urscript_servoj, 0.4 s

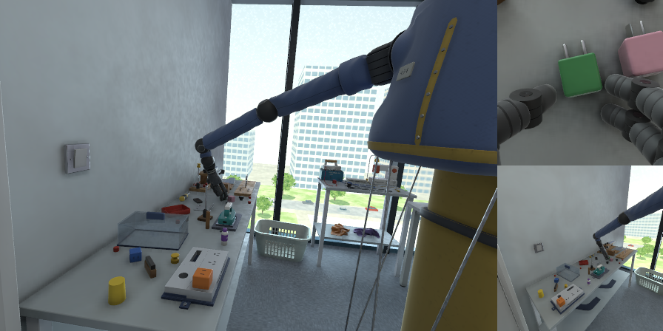R joints 65 51 -105 36 -74 -4 -39, 629 -904 31, -34 -28 -90, -50 86 -8, 43, tips 0 -34 177, 15 33 178, -15 32 177. Torso joints 937. Base. Camera 700 582 464, -16 -98 -15, -99 15 7
servoj([1.1423, 0.8983, -1.8254, 0.6357, -1.2836, -0.0668, -0.6816])
rq_move(182)
set_thumb([0.000, -0.034, 0.177])
set_index([0.015, 0.033, 0.178])
set_middle([-0.015, 0.032, 0.177])
set_torso([0.937])
set_base([0.000, 0.000, 0.0000])

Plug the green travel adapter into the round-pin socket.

servoj([1.1399, 0.9061, -1.8238, 0.6478, -1.2797, -0.0708, -0.6765])
set_middle([-0.015, 0.032, 0.178])
set_base([0.000, 0.000, 0.0002])
